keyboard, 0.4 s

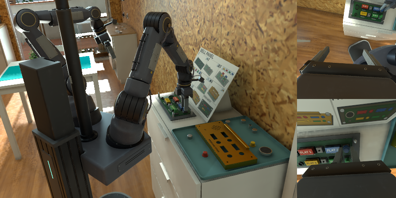R 148 636 1228, 0 100 0, 24 0 -97, 25. L -225 369 1388, 29 95 10, 32 0 -95, 110. Base. Camera 1493, -3 43 90, 100 7 0

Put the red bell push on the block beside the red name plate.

R> d1 r19 s14 z5
